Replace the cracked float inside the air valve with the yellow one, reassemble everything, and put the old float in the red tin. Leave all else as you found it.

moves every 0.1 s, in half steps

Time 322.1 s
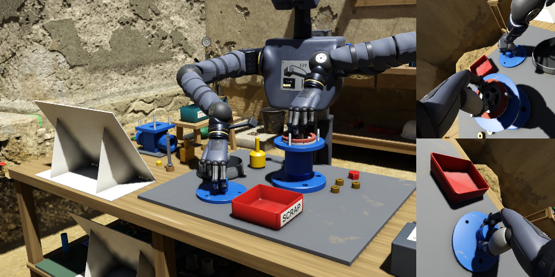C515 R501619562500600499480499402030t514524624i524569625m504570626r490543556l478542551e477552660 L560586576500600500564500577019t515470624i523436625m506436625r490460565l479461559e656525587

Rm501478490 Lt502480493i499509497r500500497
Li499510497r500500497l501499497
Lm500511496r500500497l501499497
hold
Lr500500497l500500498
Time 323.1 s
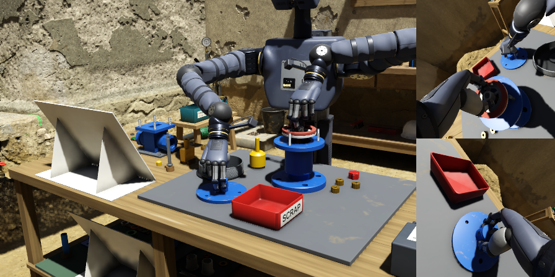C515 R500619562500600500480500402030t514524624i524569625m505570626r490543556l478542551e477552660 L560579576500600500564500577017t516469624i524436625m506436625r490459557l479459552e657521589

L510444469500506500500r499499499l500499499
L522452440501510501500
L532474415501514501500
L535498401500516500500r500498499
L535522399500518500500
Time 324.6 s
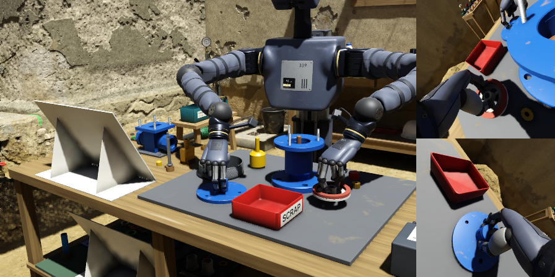C515 R501620562500600499480499402030t514524624i524569625m505570626r490543556l478542551e477552660 L574615535500600500590500543017t516469624i524437625m506436625r490457556l478458551e661546586

L499532501500502500500
L499512501
hold
L501502501
hold
Lt501485496i498507498m500508497
Lt500495499i499502499m500503499
Lt500501500i500499500m500499500
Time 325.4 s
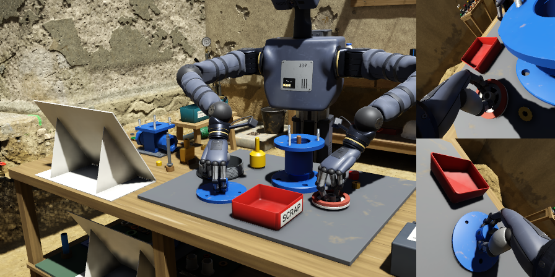C515 R501620562500600499480500402030t514524624i524569625m505570626r490543556l478542551e477552660 L574619536500600500591500542019t515470624i524436625m506436625r490457556l478458551e661548586

Lt500502500i501498500m500498500
Lt500503500i501497500m500497500
Lt500504500i500496500m500496500
Rt505540483i496479493m501478490 Lt500504500i500495500m500495500r500502504l500501504
Lt500504500i499497500l500501503
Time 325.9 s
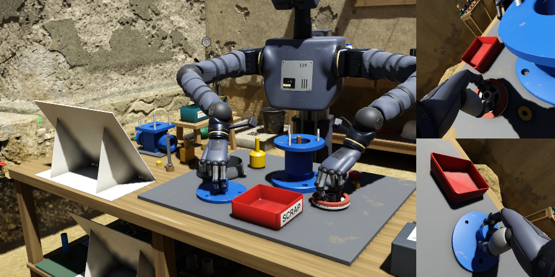C515 R501619562500600500480500402030t514524624i524569625m506570626r490543556l478542551e477552660 L574619536500600500591500542029t515475624i524431625m506431625r490458558l478459552e661548586

Lm500498500r500502507l501502506
Ll500501503
L500496500t500503500i500498500m500498500
L500480500r500500502l500500502
L499458501t500496500i500503500m500504500r500501503l501500503
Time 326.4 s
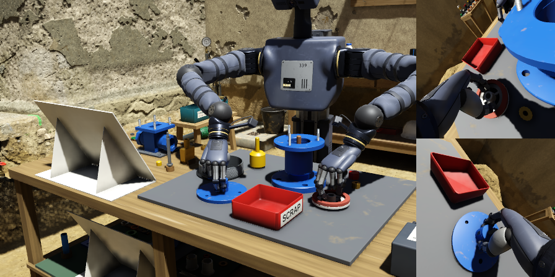C515 R501620562500600500480500402031t514524624i523569625m507570626r490543556l478542551e477552660 L574616536500600500591500543035t515478624i524428625m506428625r490459564l478461557e661547586

L498432504500494500500t500495500
L497414511500488500500
L490406525500484500500i500500501e514448509
L485408540500482500500t501492498i500503499m500504498r500499499l500500499
L481418557500480500500t500498500i500501500m500502500r500499500l500501500
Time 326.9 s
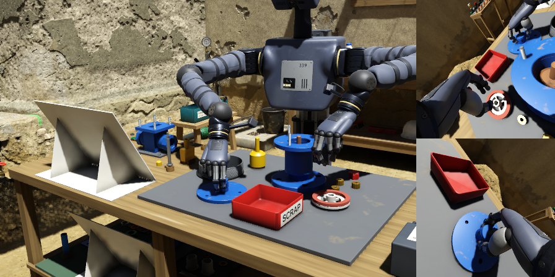C515 R501620562500600500480500402031t514524624i523569625m507570626r490543556l478542551e477552660 L572593542500600500584500554021t516470623i524433625m506435624r490460565l479461559e665536588

L476432572501478499500t501491498i499505499m500505499r500499498l500500499
L470448583501476499500t499504501i500499501m500498501r500500501l500500501
L468460590500478500500
L466474594500478500500e479466500
L468482593501480499500e468466497
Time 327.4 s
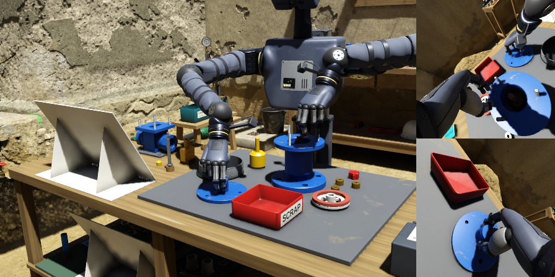C515 R501619562500600500480500402031t514524624i523569625m507570626r490543556l478542551e477552660 L564581566500600499571500570024t515472624i524433626m506434625r490460566l478461560e663527589

L473492578503482500500e466474495
L480496556501484501500
L490500528
L497500508
hold
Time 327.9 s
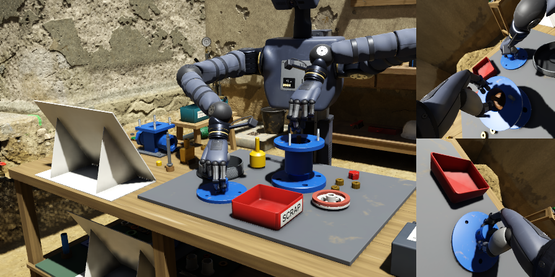C515 R501620562500600500480500402031t515524624i523569625m507570626r490543556l478542551e477552660 L560581576500600500564500576025t515473624i524433626m506433625r490460566l478461560e657523588

hold
hold
L499518501
L500538500
L500544500
L499538499
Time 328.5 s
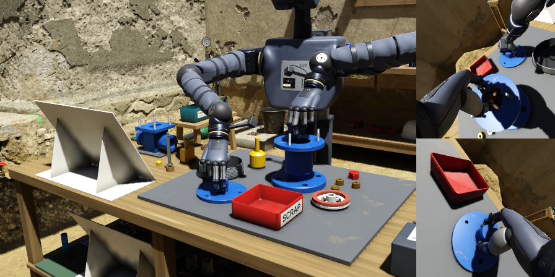C515 R501620562500600500480500402031t515524624i523569625m507570626r490543556l478542551e477552660 L560587576500600500565500576025t515473624i524433626m506433625r490460566l478461560e656526587

L499524499
hold
hold
Lt500496500i500505500m500504500
Li500506500m500505500
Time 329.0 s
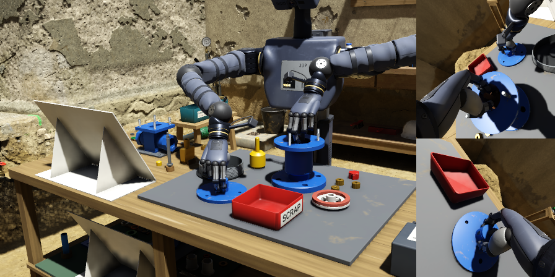C515 R501619562500600500480500402031t515524624i523569625m507570626r490543556l478542551e477552660 L560590576500600500565500576021t515471624i524435626m506435625r490460566l478461560e656527587

Lt500496500i500506500m500505500
Lt500496500i500506500m500505500
Li500506500m500505500
Lt500497500i500506500m500505500
Lt500496500i500506500m500505500
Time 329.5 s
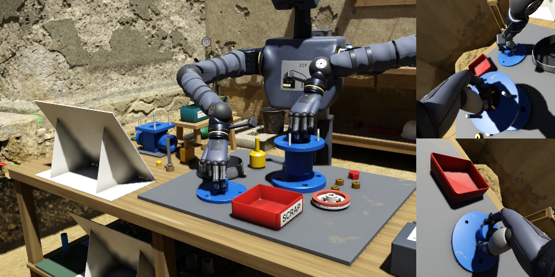C515 R501619562500600500480500402031t515524624i523569625m507570626r490543556l478542551e477552660 L560590576500600500565500576009t515467624i524443626m506443625r490460566l478461560e656527587

Lt500501500i500501499m500505500
Lt500499500i499503499m500501500
Rt506540482i497479494 Lt501494498i499504498m500502498r500500499l501500499
Lt501488497i499506499m500503498r500500497l501500497
Lt501490497i499505498m500503498
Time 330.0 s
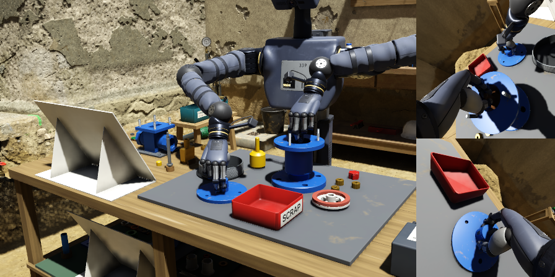C515 R501619562500600500480500402031t515524624i524569625m507570626r490543556l478542551e477552660 L560590576500600500565500576006t515466624i524445626m506444625r490460564l479461558e656527587

Lr500500497
Li499505498m500504498r500500497l501500498
Ll501500498
Lr500500497l500500498
Lm499504498r500500497l500500498
L500496500l500500498
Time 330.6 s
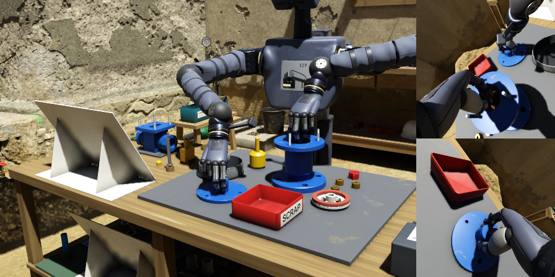C515 R501619562500600499480499402031t516524624i524569625m507570626r490543556l478542551e477552660 L560590576500600500565500576006t515466624i524446626m507444625r490460560l479461554e656527587

L500478500r500499497l500499498
L500458500e504478507
L500446500e504470510
L500440503r499499499l500499499
L500438503
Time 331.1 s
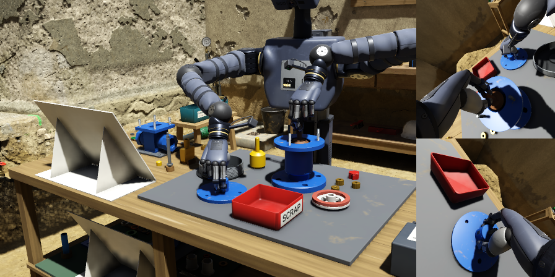C515 R501619562500600499480500402031t516524624i524569625m507570626r490543556l478542551e477552660 L560579576500600500565500576006t515466624i524446626m506444625r490459557l479459552e657522589

L500438500t501490497i498506498m500505498l500499499
L499438499t501489497r500499499l500499499
Rt503540482m499479490 L499436499
L493426490500498500500r500499499e494468511
L486420475e485466511
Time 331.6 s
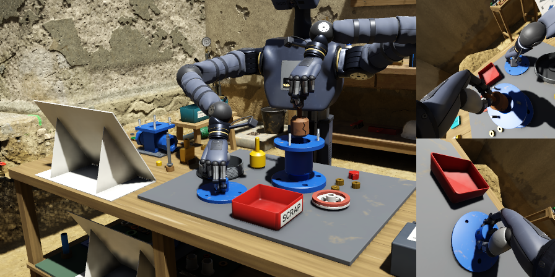C515 R501619562500600500480500402031t516524624i524569625m506570625r490543556l478542551e477552660 L560561575500600500564500577005t515465624i524446626m506444625r490458556l478458551e657515591

L472432450499498501500e469476501
L457452428497498503500e454488493
L450478414497498503500e444498488
L447496411496498501500e438508485
L447510408494498503500e436514485
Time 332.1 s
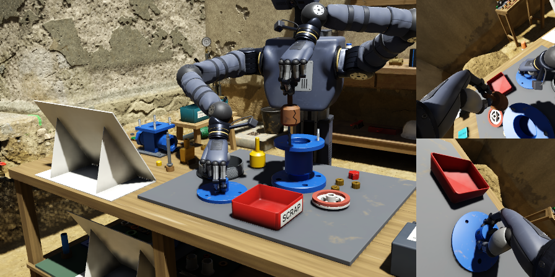C515 R501619562500600499480500402031t516524624i524569625m506570625r490543556l478542551e477552660 L548550556499600498563502578005t515465624i524445626m506444625r490457556l478458551e644513589

L447520411496498504500e437520487
L450534414496498504500e434528486
L452546417494498503500e436534488
L459564427494496503500e443542487
L465578437496496504500e452546489
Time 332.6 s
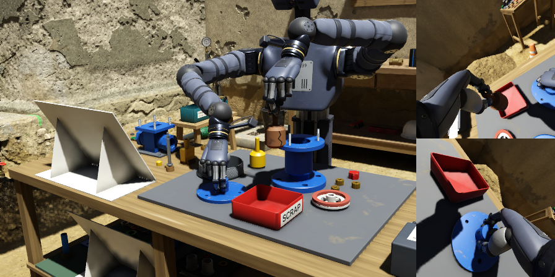C515 R501619562500600499480500402031t516524624i524569625m506570625r490543556l478542551e477552660 L535560533496600495561506579005t515465624i524445626m506444625r490457556l478458551e626520586

L476592455496498504500e468550488
L483596469494498503500e481548490
L491584484e491538492
L496562496497498503500
L500532500
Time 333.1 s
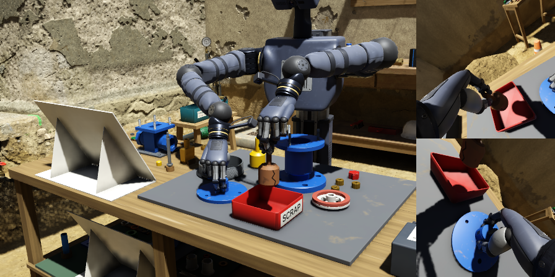C515 R500620562500600499480500402031t516524624i524569625m506570625r490543556l478542551e477552660 L530582525494600492560510580005t515465624i524445626m506444625r490457556l478458551e621531584

Rt502540482m499479491
hold
hold
L500520500
L500542500
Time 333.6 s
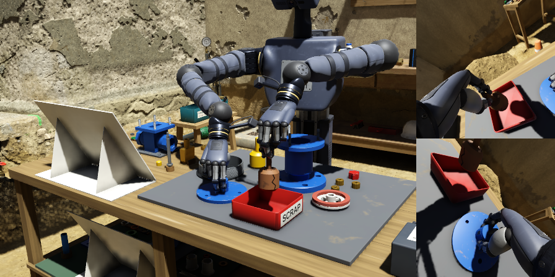C515 R501619562500600499480499402030t515524624i523569625m505570625r490543556l478542551e477552660 L531585525494599492559510580005t515465624i524445626m506444625r490457556l478458551e621533583

L500556500
L500556500
L499552501
L499540501e494514500
L500522500
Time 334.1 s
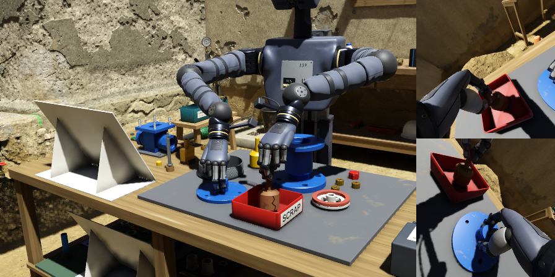C515 R501620562500600499480499402030t515524624i523569625m505570625r490543556l478542551e477552660 L530599525494599492559510580005t515465624i524445626m506444625r490457556l478458551e620539583

hold
hold
hold
Lt500489497
Lt500492497i499505498m500504498
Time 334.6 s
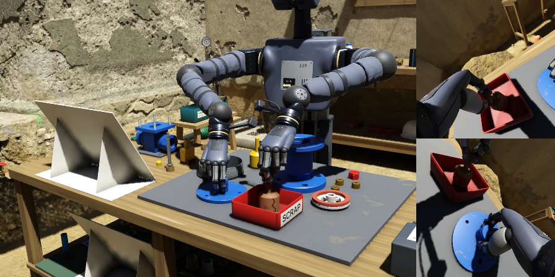C515 R501620562500600499480499402030t514524624i523569625m505570625r490543556l478542551e477553660 L531600525494599492559510580005t515465624i524445626m506444625r490457556l478458551e620540583

Lt500497499i500502499m500501499
Lt500501500i500499500m500499500
Lt500502500i500497500m500498500
Lt500503500i500496500m500497500
Lt500504500i500496500m500496500
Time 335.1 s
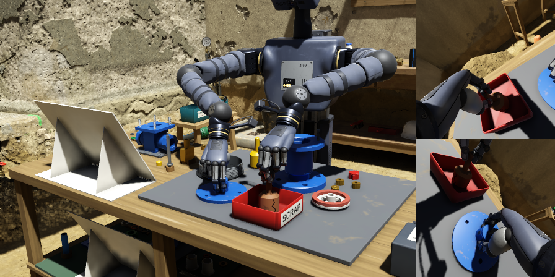C515 R501620562500600499480499402030t514524624i523569625m505570625r490543556l478542551e477553660 L531600525494599492559510580010t515468624i524443626m506442625r490457556l478458551e620540583

Lt500505500i499492500m500494500r500500503l501502502
Lt500502500r500501504l501503504
Lr500502507l500501504
Li500499500r500501504l500501503
L500498500t500502500i500498500m500497500r500500504
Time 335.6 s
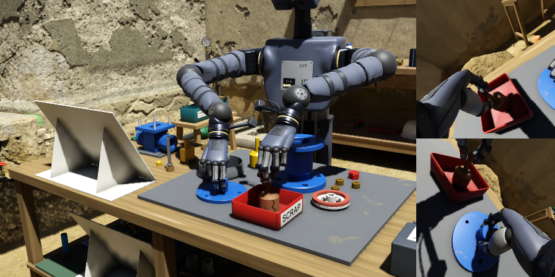C515 R501620562500600499480499402030t514524624i523569625m505570625r490543556l478542551e477553660 L531600525494599492559510580020t515471624i523435626m506436625r490459562l478460555e620540583

L500478500r500500502l500500502
L500452503r500500502
L500428506500502500500r500500502l501500502
L499412511501506499500r500500502l501500502e508456506
L500404524501506499500
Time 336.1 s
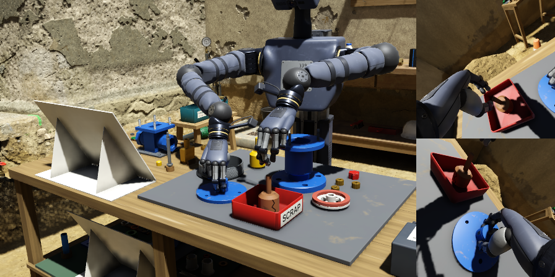C515 R501620562500600499480500402031t514524624i523569625m505570625r490543556l478542551e477552660 L531585526494599492561510579025t515473624i523434626m506433625r490459565l479461558e622533583

L502404538501506499500r500501501l500500502
L504412555503508497500
L505422571503508497500
L502440584501508499500e528454513
L502452592501508499500e526456514
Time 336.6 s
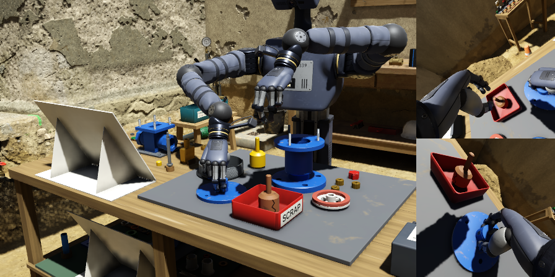C515 R501620562500600499480499402030t514524624i523569625m505570625r490543556l478542551e477553660 L531563543494600494566508575025t515473624i523434626m506433625r490460566l478461560e628520586

L503466599503508497500e523466511
L504476604503510497500e522472510
L505486605503510497500e518474511
L505494605503510497500e512478511
L503500605503510497500e505480509
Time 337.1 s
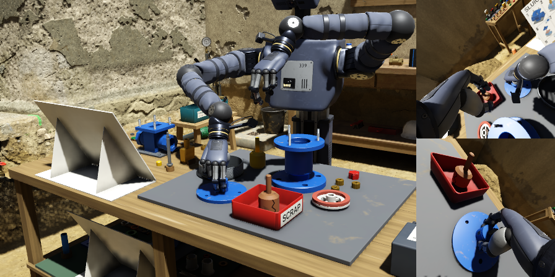C515 R501620562500600499480499402030t514524624i523569625m505570625r490543556l478542551e477553660 L533557571496600495573506569025t515473624i523434626m506433625r490460566l478461560e634512589

L503506605503508497500e500482508
L504514604503508497500e494484508
L503522602503510497500e490488507
L503536599503510497500e481492503
L505548592503508497500e474498501
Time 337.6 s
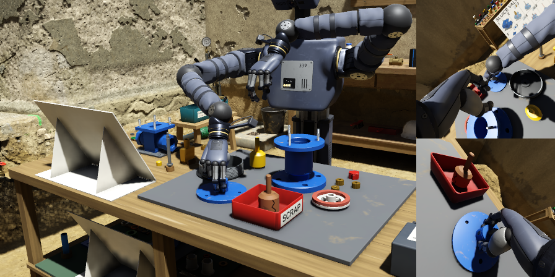C515 R501619562500600499480499402031t514524624i523569625m505570625r490543556l478542551e477552660 L534562599498600497578504562025t515473624i523433626m506433625r490460566l478461560e631508591

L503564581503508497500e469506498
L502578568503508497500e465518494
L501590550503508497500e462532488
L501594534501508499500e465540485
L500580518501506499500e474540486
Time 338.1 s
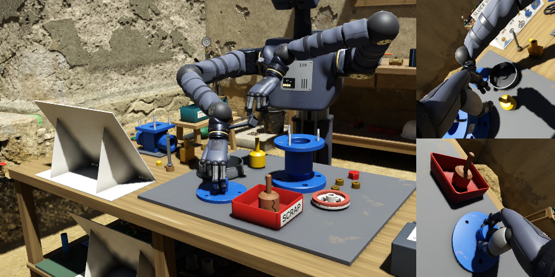C515 R501620562500600499480499402031t514524624i523569625m505570625r490543556l478542551e477552660 L534584616499600499583501556025t515473624i523433626m506433625r490460566l478461560e622514589

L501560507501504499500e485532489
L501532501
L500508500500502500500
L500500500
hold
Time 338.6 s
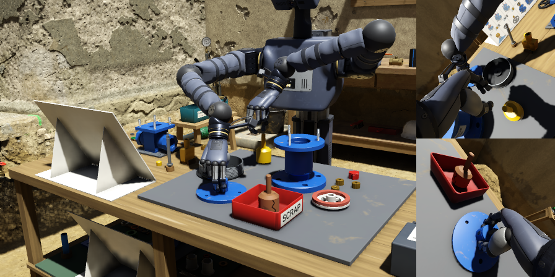C515 R501620562500600499480499402031t514524624i523569625m505570625r490543556l478542551e477553660 L534592617500600500584500554025t515473624i523433626m506433625r490460566l478461560e620519587

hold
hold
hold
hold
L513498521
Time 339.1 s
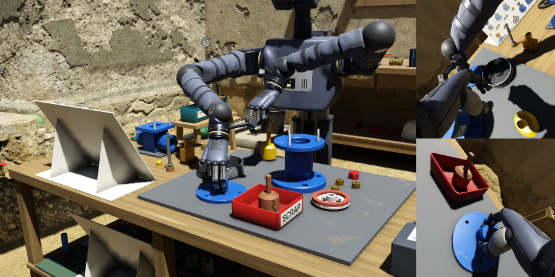C515 R501620562500600499480499402031t514524624i523569625m505570625r490543556l478542551e477553660 L534592617500600500584500554025t515473624i523433626m506433625r490460566l478461560e620519587

L527500543
L539500564
L544498573e480484510
L538500563e478482512
L527500545
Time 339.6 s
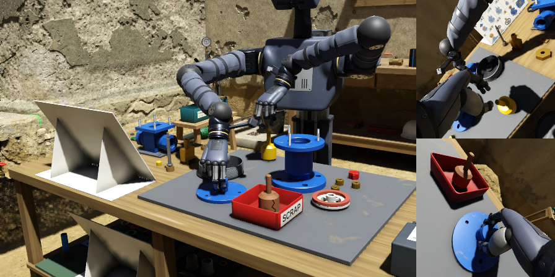C515 R501620562500600499480499402030t514524624i523569625m505570625r490543556l478542551e477552660 L544592632500600500584501554025t515473624i523433626m506433625r490460566l478461560e616516589

L516500524
L505500506
hold
hold
L501506504
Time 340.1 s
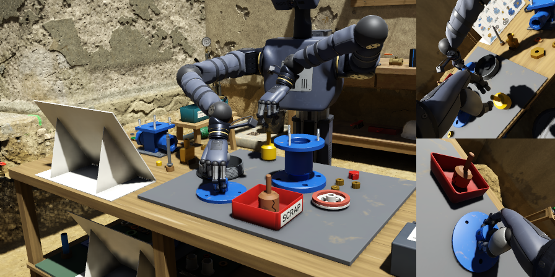C515 R501620562500600499480499402031t514524624i523569625m505570625r490543556l478542551e477553660 L546592635500600500584500554025t515473624i523433626m506433625r490460566l478461560e615515590

L505512509
L505522506
L503532503
L500534500
L500530500
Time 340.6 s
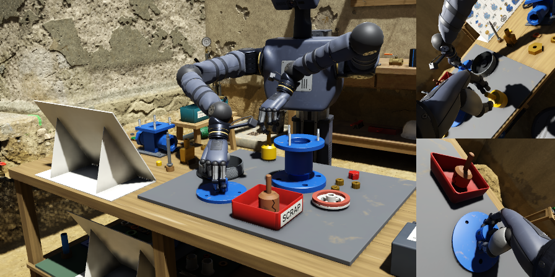C515 R501620562500600499480499402031t514524624i523569625m505570625r490543556l478542551e477553660 L547599636500600500584500554025t515473624i523433626m506433625r490460566l478461560e612520589

L500518500
hold
hold
Lt500497500i500505500m500504500
Lt500496500i500506500m500505500
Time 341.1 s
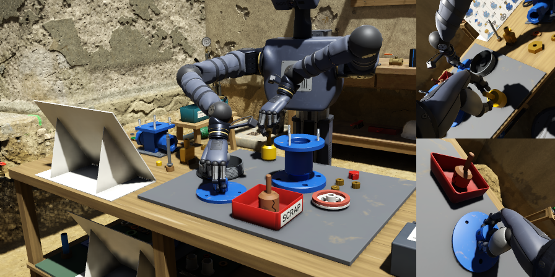C515 R501620562500600499480499402031t514524624i523569625m505570625r490543556l478542551e477553660 L547601637500600500584500554022t515472624i523436626m506435625r490460566l478461560e611522588

Li500506500m500505500
Lt500496501i500506500m500505500
Lt500497500i500506500m500505500
Lt500496500i500506500m500505500
Lt500494500i500507500m500505500
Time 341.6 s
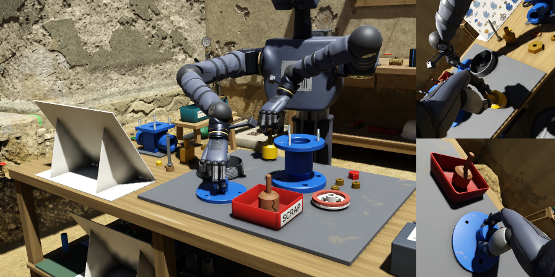C515 R501620562500600499480499402031t514524624i523569625m505570625r490543556l478542551e477553660 L547601637500600500584500554009t515467625i524444626m506442626r490460566l478461560e611522588

Lt500499500m500503500
Lt501496498i499503498m500502498
Lt501491496i499503497m500504497r500500497l501500498
Lt502487495i499503497m500505497
Lt501492498i500502499m500503499r500500497l501500497
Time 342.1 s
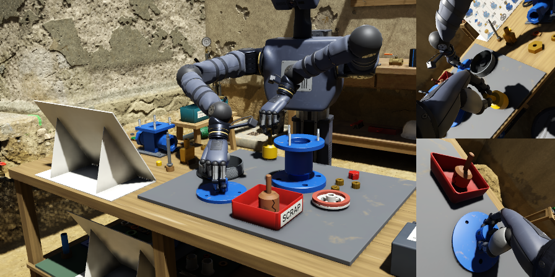C515 R501620562500600499480499402031t514524624i523569625m505570625r490543556l478542551e477553660 L547601637500600500584500554005t515465623i524446625m507443625r490460564l479461558e611522588

Lt500494499i499503499r500500497l501500497
Lm499504498r500500497
Lr500500497l500500498
L500498500r500500497l500500498
L500490500
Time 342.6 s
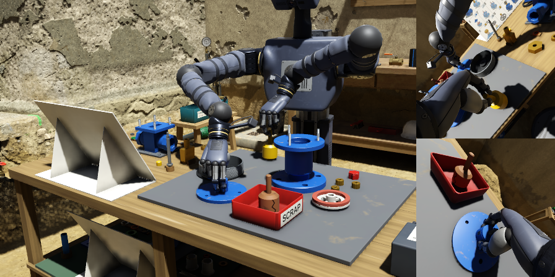C515 R501620562500600499480499402031t514524624i523569625m505570625r490543556l478542551e477553660 L547601637500600500584500554006t515465624i524446625m506443625r490460560l479460554e611522588

L500476500r500499498l500499498
L502444496500496500500e522456510
L502416493500494500500e537438515
L504400486500494500500t500493498r499499498l500499499e553436517
L505396479500492500500t500492497i499504499m500505498e563444516
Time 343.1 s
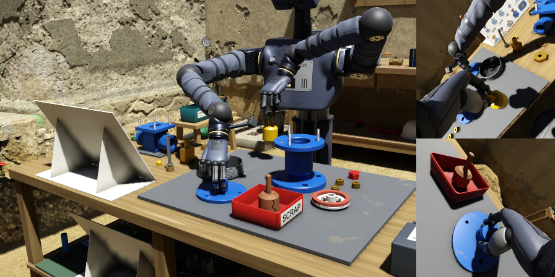C515 R500620562500600499480499402030t514524624i523569625m505570625r490543556l478542551e477552660 L547581634500600500582500558006t515465624i524446625m506443625r490459557l478459552e619510591

L509400465500492500500t500491497l500499498e570458512
L511406452501492499500t501490497i499505498r500499499e573472510
Rt504540483i497478492 L512414438501490499500m500506497
L515424427500490500500r500498499
L519440416500490500500t500491497
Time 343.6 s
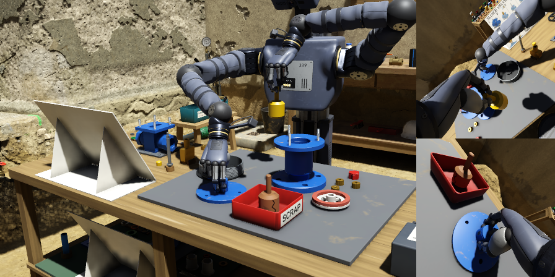C515 R501620562500600499480499402030t514524624i523569625m505570625r490543556l478542551e477552660 L551558618500600500576500565005t515465624i524447625m506443625r490457556l478458551e638504593

L522452408500490500500
L522466402500490500500
L523476399500490500500e547522498
L523486396497490500500e541522498
L523498396497490500500e534526496
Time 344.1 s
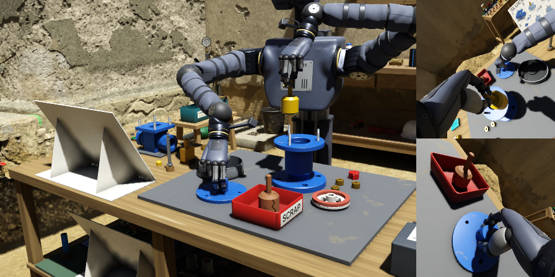C515 R501620562500600499480500402030t514524624i523569625m505570625r490543556l478542551e477552660 L557550591500600500570500572005t515465624i524447625m506443625r490457556l478458551e653510592

L521524406500490500500e527532492
L517546420500490500500e520534490
L511554450499492501500
L505552479497494500500
L502532496
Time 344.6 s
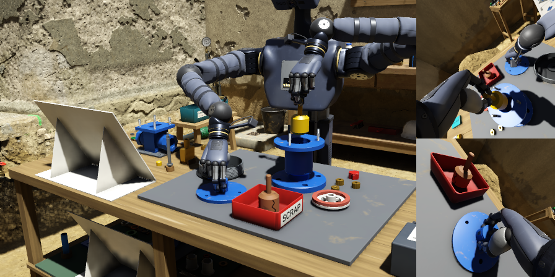C515 R501620562500600500480500402030t514524624i523569625m505570625r490543556l478542551e477552660 L560563576500600500564500576005t515465624i524447625m506443625r490457556l478458551e657518590

hold
hold
hold
hold
L497504503
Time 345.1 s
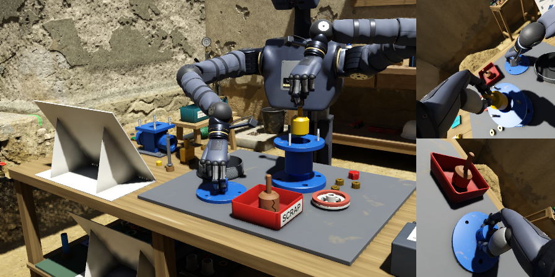C515 R501620562500600499480500402030t514524624i523569625m505570625r490543556l478542551e477552660 L560563576500600500564500577005t515465624i524447625m506443625r490457556l478458551e657519590

L494510505
L496512504
L499512501
L500526500
L500546500
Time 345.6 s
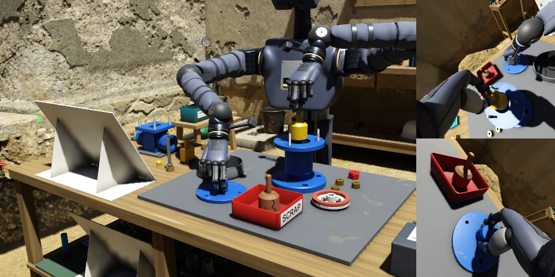C515 R501620562500600499480500402030t514524624i523569625m505570625r490543556l478542551e477552660 L559568577500600500564500576005t515465624i524447625m506443625r490457556l478458551e656520589

L501558499e502520493
L500564500e499520493
L500566500
L500564500
L500556500
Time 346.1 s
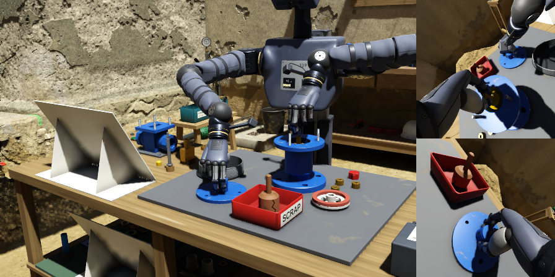C515 R501620562500600499480500402030t514524624i523569625m505570625r490543556l478542551e477552660 L559586576500600500564500577005t515465624i524447625m506443625r490457556l478458551e656527587

L500544503
L500524503
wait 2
L501502499t500493498i499502499m500505498
Lt500498500i500501500m500502500
Lt500501500i500499500m500499500
L500502500t500502500i500498500m500498500
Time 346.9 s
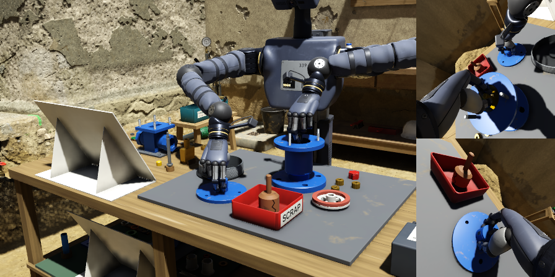C515 R501620562500600499480500402030t514524624i523569625m505570625r490543556l478542551e477552660 L559590577500600500564500576007t515466624i524446625m506442625r490457556l478458551e655530586

Lt500503500i500496500m500496500
Lt500504500i500495500m500496500
Lt500505500i500491500m500495500r500502504l500501504
Lt500502500i500493500r500501504l500501503
Lr500502507l501502506
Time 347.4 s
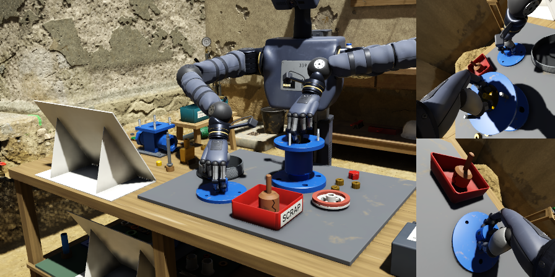C515 R501620562500600499480500402030t514524624i523569625m505570625r490543556l478542551e477552660 L559590577500600500564500577020t515471624i524437625m506436625r490458559l478459554e655530586

Ll500500503
L500494500t500502500i500497500m500497500r500500504l500500503
Rt505540483 L500476500r500500502l500500502
L500454497t500505500i500496500m500496500r500500502e507474507
L506436486501504501500t500507500i500494500m500494500e516472512
